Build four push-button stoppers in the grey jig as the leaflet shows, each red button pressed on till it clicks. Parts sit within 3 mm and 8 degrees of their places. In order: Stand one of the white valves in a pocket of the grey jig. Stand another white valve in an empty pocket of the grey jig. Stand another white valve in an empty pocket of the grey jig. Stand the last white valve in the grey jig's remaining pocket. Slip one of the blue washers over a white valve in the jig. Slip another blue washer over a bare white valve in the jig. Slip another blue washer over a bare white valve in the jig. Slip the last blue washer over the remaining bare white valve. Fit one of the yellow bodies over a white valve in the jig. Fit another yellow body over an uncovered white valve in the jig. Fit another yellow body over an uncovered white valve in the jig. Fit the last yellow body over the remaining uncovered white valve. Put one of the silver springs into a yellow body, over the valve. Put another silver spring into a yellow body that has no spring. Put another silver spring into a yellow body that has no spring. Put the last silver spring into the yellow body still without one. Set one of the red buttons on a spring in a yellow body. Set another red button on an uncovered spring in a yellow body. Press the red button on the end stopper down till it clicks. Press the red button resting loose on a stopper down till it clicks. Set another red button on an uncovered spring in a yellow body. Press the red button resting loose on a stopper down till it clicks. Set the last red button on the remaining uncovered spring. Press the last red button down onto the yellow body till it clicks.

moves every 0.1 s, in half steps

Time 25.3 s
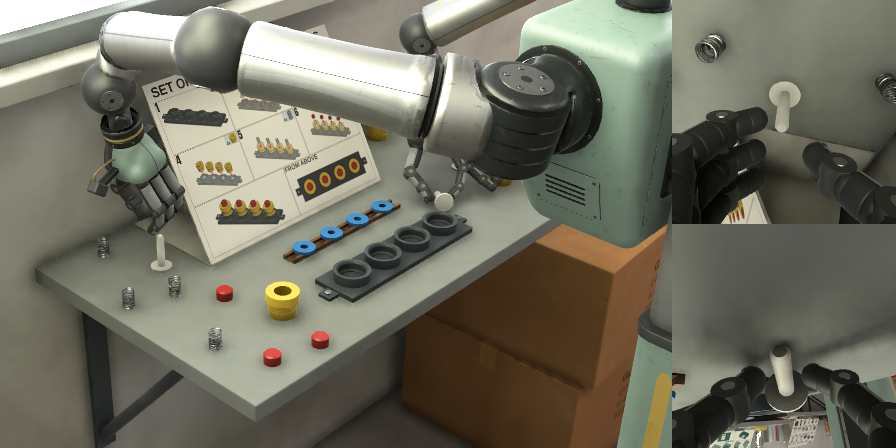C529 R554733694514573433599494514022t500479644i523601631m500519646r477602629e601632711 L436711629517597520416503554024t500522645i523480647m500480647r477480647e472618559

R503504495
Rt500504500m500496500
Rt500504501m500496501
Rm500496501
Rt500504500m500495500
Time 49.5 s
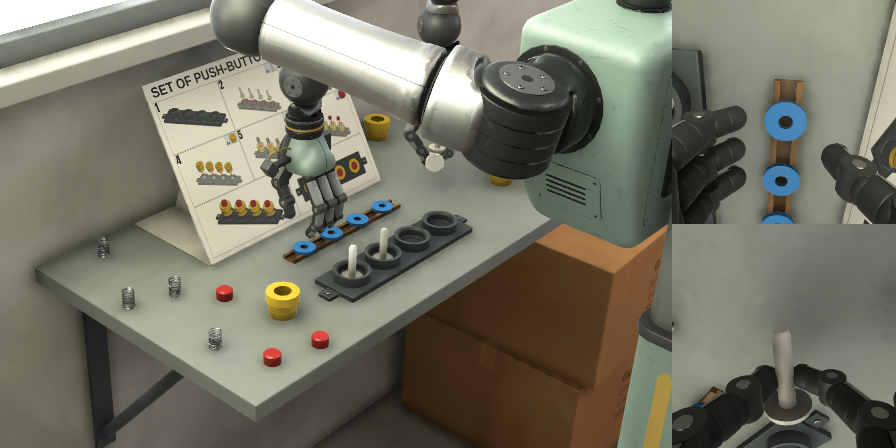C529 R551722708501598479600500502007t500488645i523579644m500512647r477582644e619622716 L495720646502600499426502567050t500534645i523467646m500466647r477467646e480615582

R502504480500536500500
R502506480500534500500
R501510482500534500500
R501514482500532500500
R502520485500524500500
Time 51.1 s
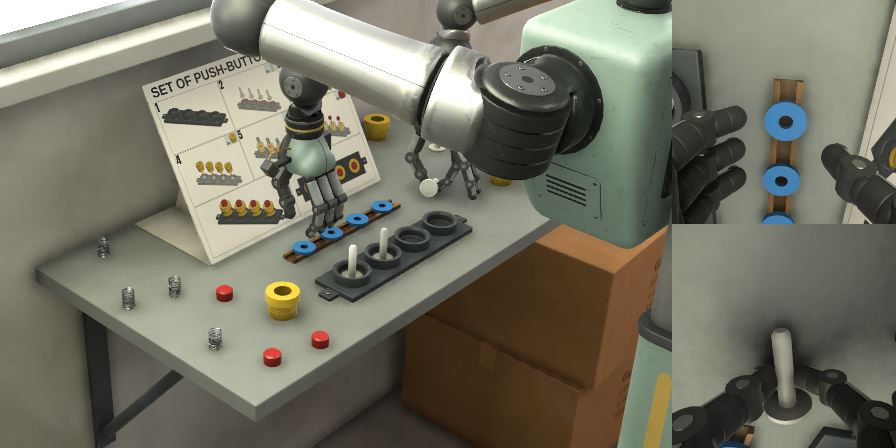C529 R551732703493598480594500466008t500487645i523578645m500513647r477582644e624630717 L495720646502600499426502567050t500534645i523467646m500466647r477467646e480615582

hold
Rt500499500m500500499
Rt500498500m500502500
Rt500493500i500506497m500506500r500505497
Rt500492500i500513493m500507500r500510493
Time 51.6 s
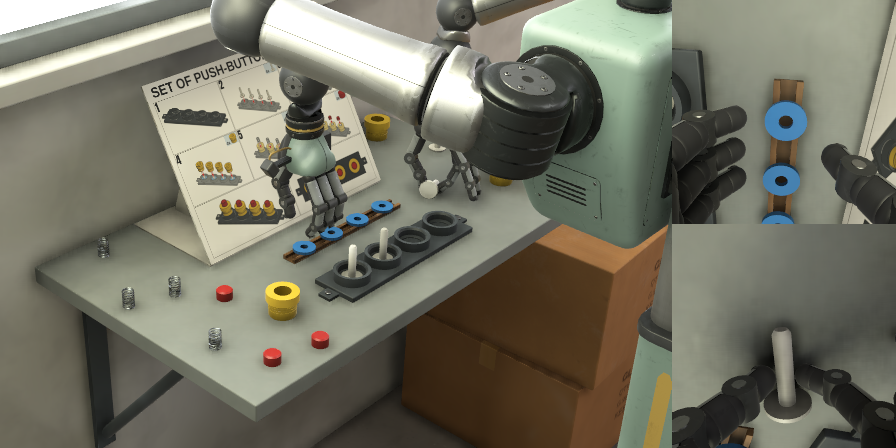C529 R551732702493598480594500466014t500484645i523579644m500516647r477583643e624630717 L495720646502600499426502567050t500534645i523467646m500466647r477467646e480615582

R502498501495500501500t500494500i500514492m500504500r500511493
R502498501486500504500i500513491r500512492
R503498502478500506500i500512492r500511492
R504496505470502508500i500509493r500508493
R505496507465502508500i500506495
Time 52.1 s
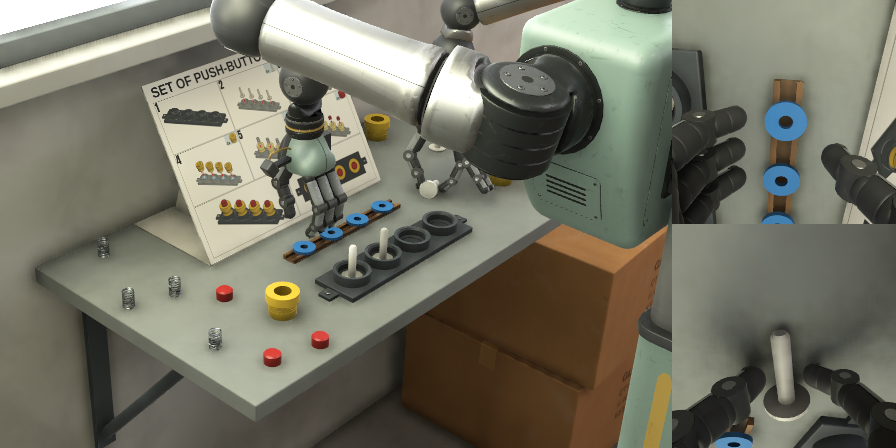C529 R552732703489593465594498466024t500479645i523600631m500520647r477600632e627633718 L495720646502600499426502567050t500534645i523467646m500466647r477467646e480615582

R504498505466500511500i500502498r500503497
R502500504466500511500i500502498
R502502504467502509500
R502502504473500507500
R503502502478500506500
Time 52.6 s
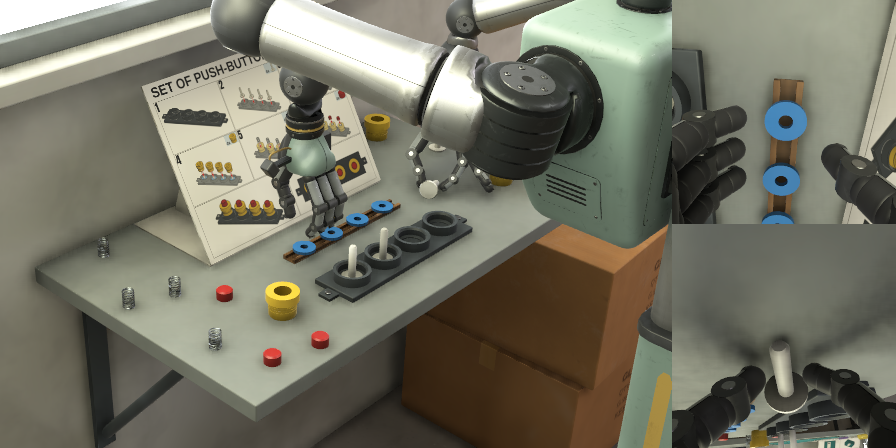C529 R552732705482577439594495467024t500478645i523597634m500520647r477599632e626638717 L495720646502600499426502567050t500534645i523467646m500466647r477467646e480615582

R502498501486500504500i500503498r500504496
hold
R500498496i500504496
Ri500504497
hold
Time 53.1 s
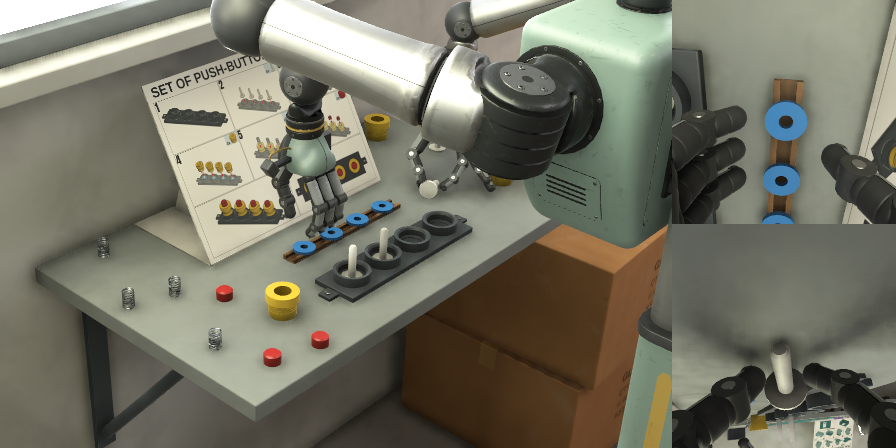C529 R552732705481573434594495467024t500478645i523600631m500520647r477600632e624640717 L495720646502600499426502567050t500534645i523467646m500466647r477467646e480615582

hold
R502502497t500503500m500497500r500503497
R502504497t500506500m500495500
Rm500495500
Rt500506500m500494500
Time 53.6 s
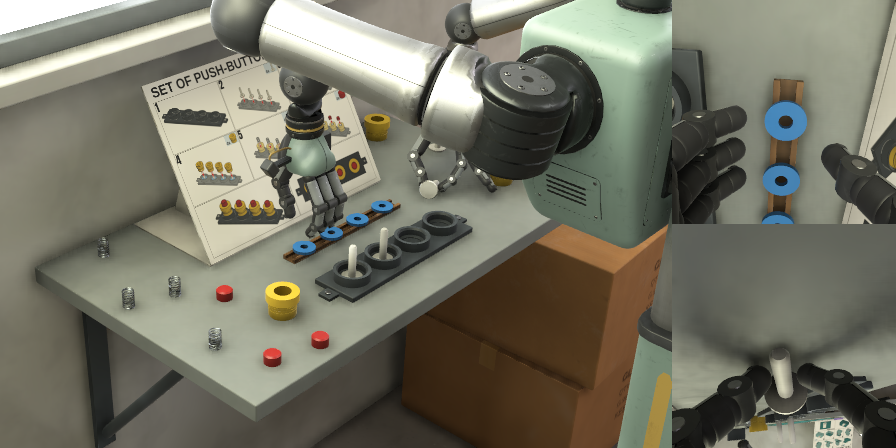C529 R552733705481573434594495467015t500483645i523602629m500516647r477599632e624640717 L495720646502600499426502567050t500534645i523467646m500466647r477467646e480615582

Rt500506500m500494500
Rt500506500m500494500
Rt500503500m500497500
Rt500504498i500499501m500493497r500503497
Rt500507496i500494505m500488494r500499500
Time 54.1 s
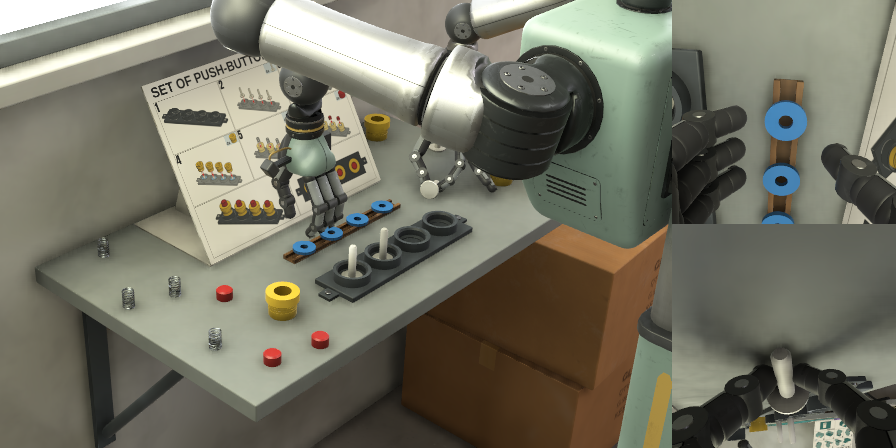C529 R552733705481573434594495467008t500487645i523602630m500512647r477598633e624640717 L495720646502600499426502567050t500534645i523467646m500466647r477467646e480615582

Rt500505497m500491496r500497503
R500490496i500494505m500493497r500497503
R500478496501502498500i500494505r500498501
R499468497500506493500i500493505r500498502
R499464497498510487500
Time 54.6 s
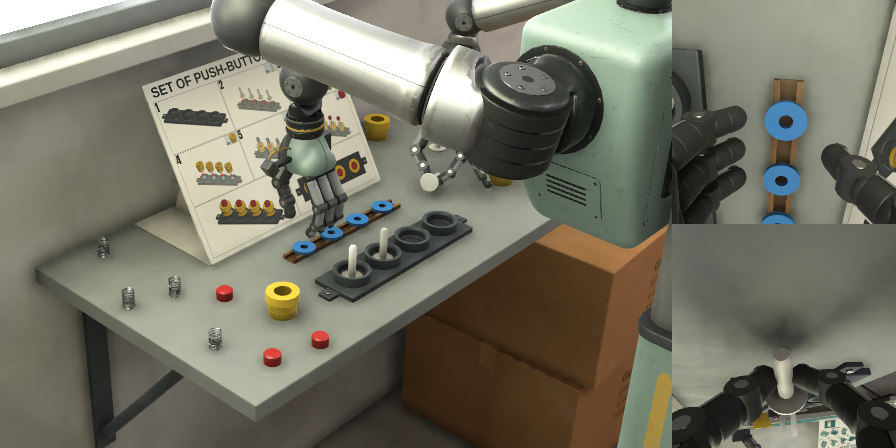C529 R552728705482573435593491464008t500487645i523592638m500512647r477592638e626638717 L495720646502600499426502567050t500534645i523467646m500466647r477467646e480615582

R500464493498516480500i500498501
R499468490496520475500i500498501
R501472487495522472500i500496502m500491496r500499501
R499474486496522470500t500506498i500495503m500490496r500497502
R500480484496522470500t500507497i500494504m500488495
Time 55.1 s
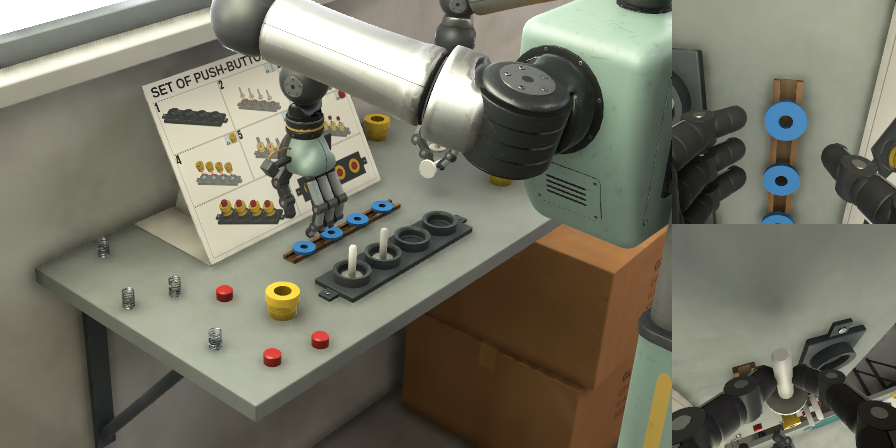C529 R552721702487575436579468447007t500487645i523586641m500512647r477591639e625635717 L495720646502600499426502567050t500534645i523467646m500466647r477467646e480615582

R499484481495522472500t500508497i500493503m500487494e481486496
R500488479495522472500t500509496i500495502m500485493r500497502e480484498
R499488481498522471500t500510496i500497501m500484493r500497502e479486497
R500490479498522471500i500497501r500497502e480486495
R499492478495522472500t500508497m500487495e476490498
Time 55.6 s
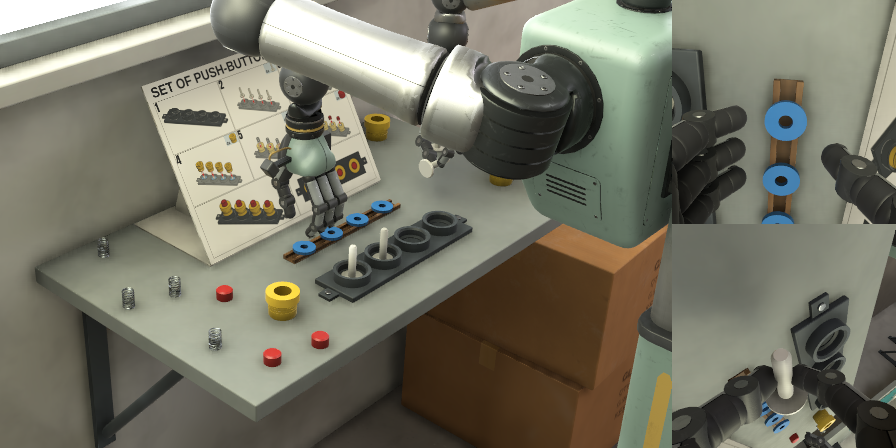C529 R552718698494576435554448434007t500487644i523579644m500511646r477587641e622631717 L495720646502600499426502567050t500534645i523467646m500466647r477467646e480615582

R499494478495522472500t500509496m500485493e475496495
R500496479496522470500t500510496i500499501m500484493e476492498
R501496478496524470500e479498497
R500496477495524472500e480502495
R499496478497522473500t500508497m500487494e475492495
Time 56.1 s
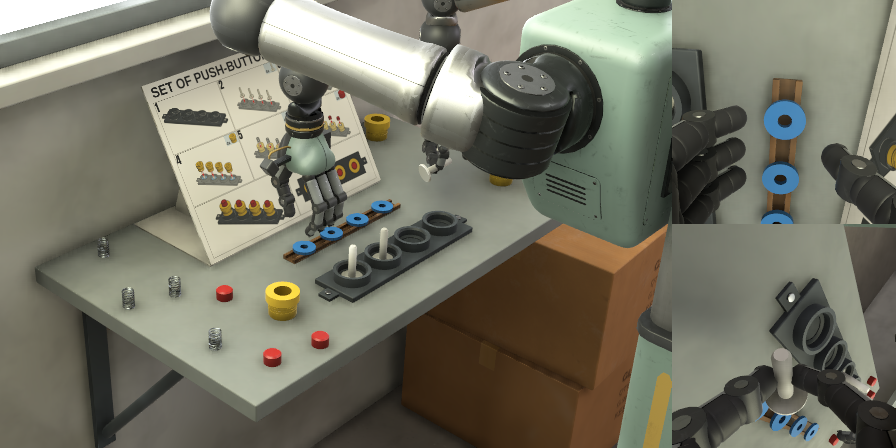C529 R552717692500574433522434428007t500487644i523578645m500511646r477586642e618630716 L495720646502600499426502567050t500534645i523467646m500466647r477467646e480615582

R501502478498522471500t500509496m500485493e477496496
R499498478495522472500t500508497m500487494
R500498477495522472500t500509496m500485493
R501498478496522470500t500508497m500487494e477500496
R500498479495522472500t500509496m500485493e477498496
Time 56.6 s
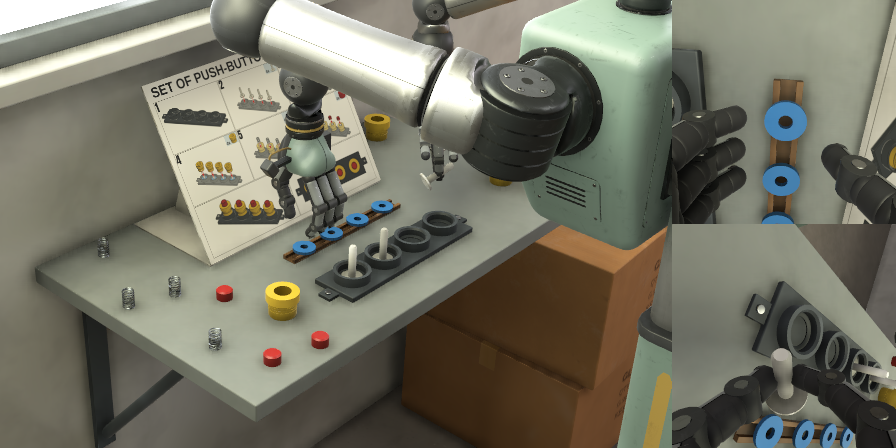C529 R552718687506571430487431429007t500487644i523578645m500511646r477586642e614630715 L495720646502600499426502567050t500534645i523467646m500466647r477467646e480615582

R499498478497522473500t500510496m500484493e481504494
R501500478497522473500e483500497
R503500479496522470500e481504496
R500498479496524470500e484508495
R499498478495524472500t500509497m500486494e486504496
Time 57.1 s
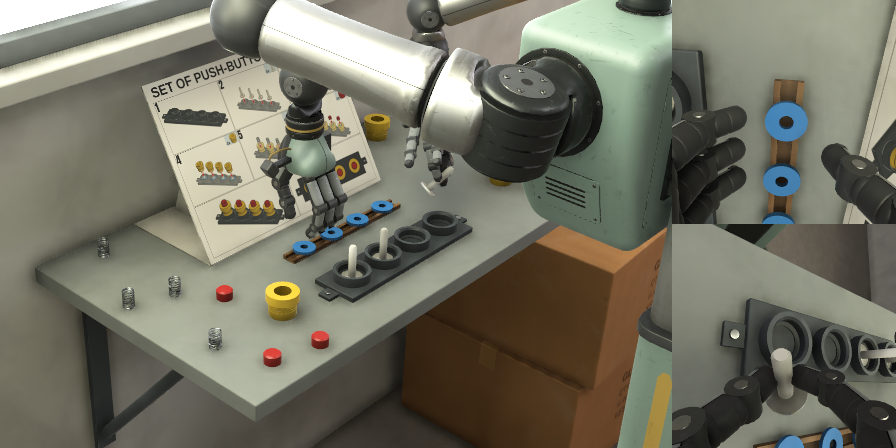C529 R552718682509567426454437437007t500487644i523578645m500511646r477586642e611631714 L495720646502600499426502567050t500534645i523467646m500467647r477467646e480615582

R501498478495522472500t500510496m500484493e484504495
R501500478497522473500e490510497
R500500479497524473500t500507497i500499500m500489495e493518500
R500500479496524470500t500505498m500491496e492518498
R501500478496522470500t500507497m500489495e489508498
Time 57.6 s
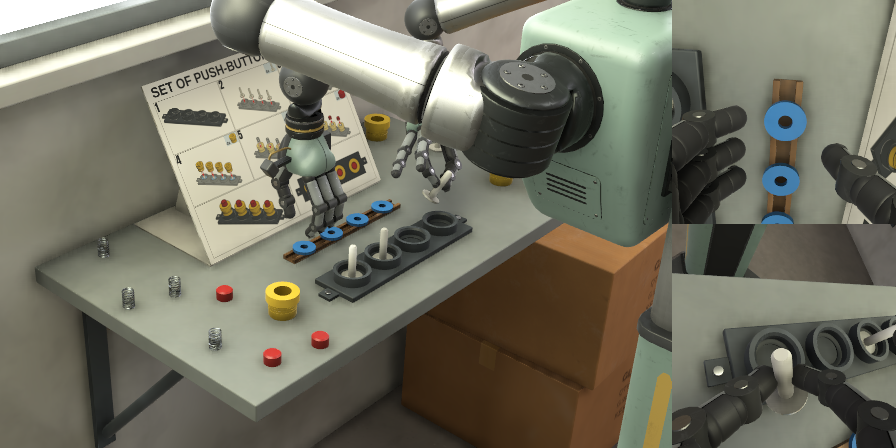C529 R552718676510562422426452452007t500487645i523577645m500512646r477586642e610633714 L495720646502600499426502567050t500534645i523467646m500467647r477467646e480615582

R501498478495522472500t500508497i500501500m500487495e497508498
R500496479495524472500t500509497m500485494
R503502479495522472500t500510496m500484493
R502502480497522473500t500509497m500486494
R501502482496524470500t500508497i500499500m500487495e500512500
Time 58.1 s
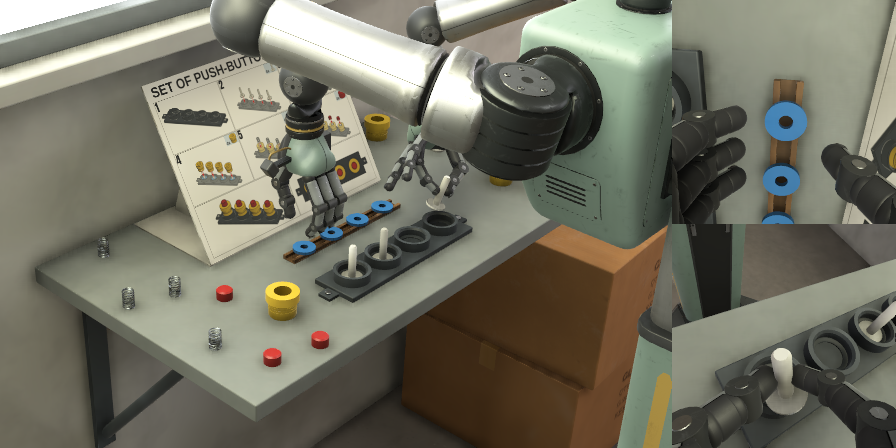C529 R552718671509556418408474472007t500487645i523578645m500511646r477586642e611638714 L495720646502600499426502567050t500534645i523467646m500466647r477467646e480615582

R501500482496524470500t500506497m500489495e503506499
R503500483497522473500t500508497m500487495
R503502488496522475500t500509496m500485493
R502502492497520477500t500506498m500490496
R501502494497514482500t500504498i500503499m500493497r500501499
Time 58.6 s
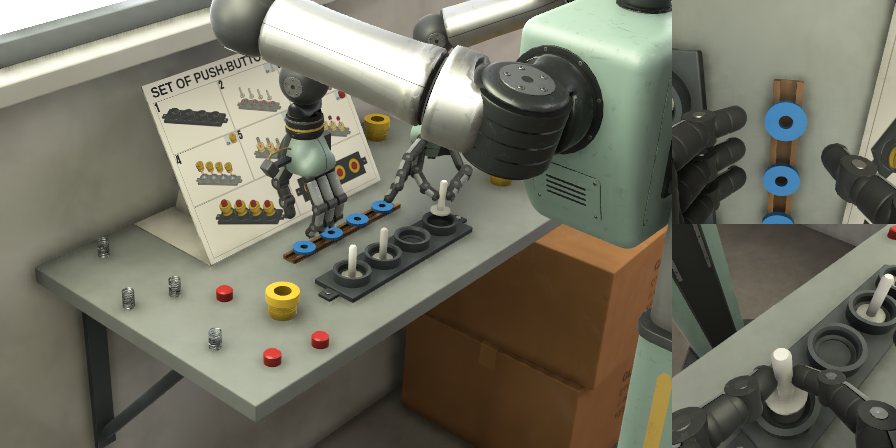C529 R552719668505552415400497492007t500487645i523577645m500512646r477586642e615641715 L495720646502600499426502567050t500534645i523467646m500467647r477467646e480615582

R500500496499508490500i500504498r500502498
Ri500505498
R502498497500500500500i500504498r500499500
Rt500504499r500497501
hold
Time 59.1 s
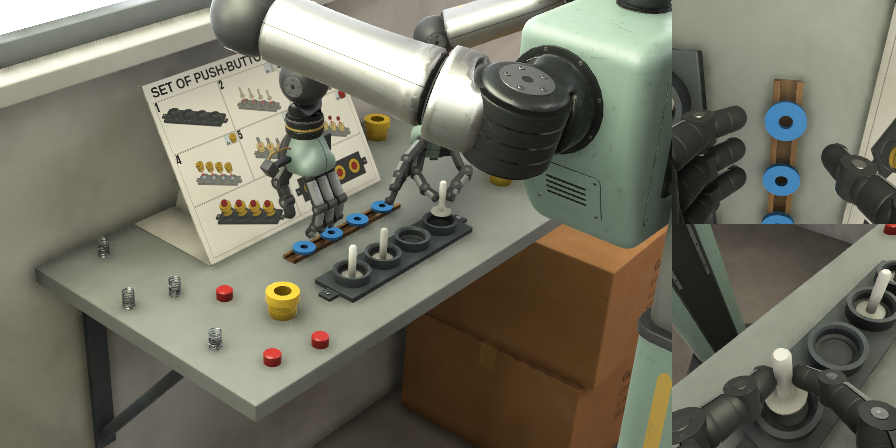C529 R552719668505551414400500494008t500486645i523583643m500512646r477585641e615642715 L495720646502600499426502567050t500534645i523467646m500467647r477467646e480615582

hold
R501508498
R501520498501500503500
R501528498
R501528498t500504499i500501500m500495498
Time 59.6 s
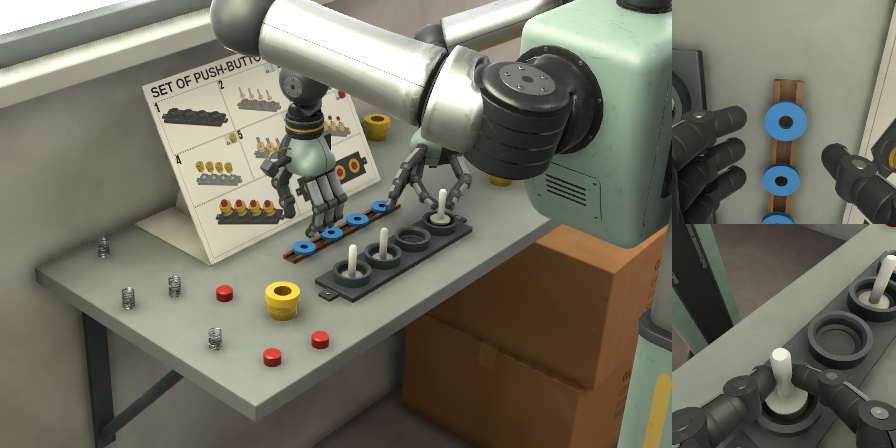C529 R552724668505551414400499494008t500486645i523583643m500512646r477584642e614644714 L495720646502600499426502567050t500534645i523467646m500466647r477467646e480615582

R500520496t500501499m500498499
R499510497t500499500i500499500m500501500
Ri500499500
Rt500499500m500501500
Rt500499500
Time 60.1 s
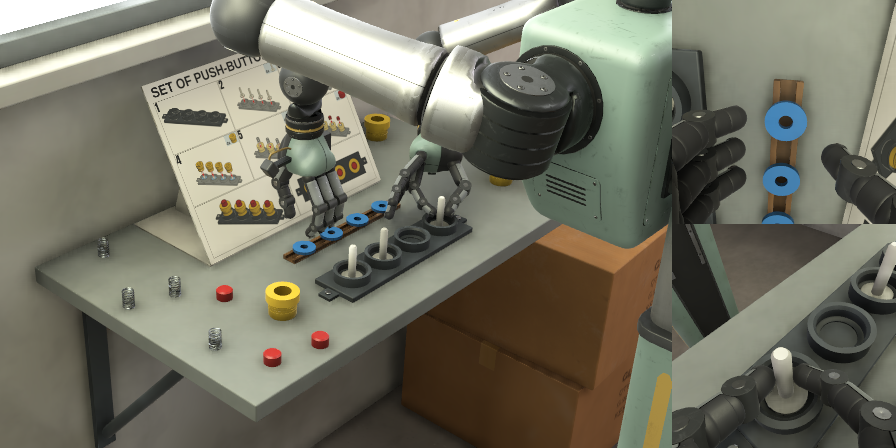C529 R552726668505551414400499494011t500485645i523583642m500514647r477584642e613646714 L495720646502600499426502567050t500534645i523467646m500467647r477467646e480615582

Rt500496500m500503500
Rt500493500i500507496m500506500r500506497
Rt500494500i500511493r500512493
R502494504i500512492r500514491
R502488513i500511493r500511492
